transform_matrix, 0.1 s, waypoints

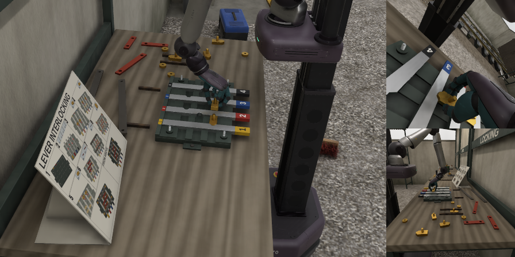R 306 149 49, 0 10 -100, -100 9 1, 20, tips 15 30 124, 23 65 125, 6 65 125, -10 42 56, -22 41 51. Base. Camera 417 1509 951, -2 -80 -60, -100 -1 5
matrix: -0.089 -0.996 -0.002 0.306 -0.991 0.088 0.097 0.149 -0.096 0.011 -0.995 0.049; gripper: 0.020; thumb: 0.015 0.030 0.124; index: 0.023 0.065 0.125; middle: 0.006 0.065 0.125; ring: -0.010 0.042 0.056; little: -0.022 0.041 0.051
base: 0.000 0.000 0.000

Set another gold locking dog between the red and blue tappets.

matrix: -0.089 -0.996 -0.013 0.305 -0.996 0.089 0.016 0.151 -0.015 0.015 -1.000 0.042; gripper: 0.006; thumb: 0.017 0.056 0.113; index: 0.022 0.051 0.121; middle: 0.005 0.052 0.120; ring: -0.010 0.041 0.057; little: -0.021 0.041 0.051
base: 0.000 0.000 0.001
